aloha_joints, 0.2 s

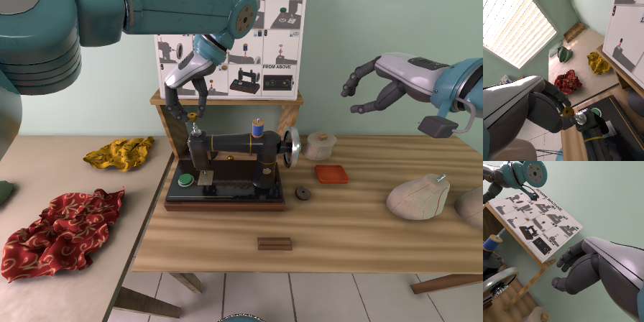R joints 120 77 -90 134 50 -48 58, 532 -236 368, 55 18 -81, 77 25 58, 22, tips 15 28 124, 23 65 126, 7 65 125. L joints 133 -6 -130 50 120 -113 142, 565 123 315, 0 1 -100, 25 -97 -1, 19, tips 15 -29 124, 24 -63 126, 6 -63 125. Torso joints 225. Base. Head 0 46. Camera 184 0 540, 70 0 -72, 0 -100 0
[2.321, -0.107, -2.275, 0.877, 2.093, -1.980, 2.485, 0.20, 0.015, -0.029, 0.124, 0.024, -0.063, 0.126, 0.006, -0.063, 0.125, 2.088, 1.352, -1.571, 2.341, 0.871, -0.837, 1.018, 0.23, 0.015, 0.028, 0.124, 0.023, 0.065, 0.126, 0.007, 0.065, 0.125, 0.225, 0.000, 0.000, 0.000, 0.001, 0.799]

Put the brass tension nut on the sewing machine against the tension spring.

[2.317, -0.107, -2.275, 0.875, 2.090, -1.977, 2.484, 0.04, 0.015, -0.033, 0.123, 0.023, -0.061, 0.125, 0.006, -0.061, 0.124, 2.088, 1.352, -1.571, 2.341, 0.870, -0.837, 1.018, 0.23, 0.015, 0.028, 0.124, 0.023, 0.065, 0.126, 0.007, 0.065, 0.125, 0.225, 0.000, 0.000, 0.000, 0.001, 0.799]
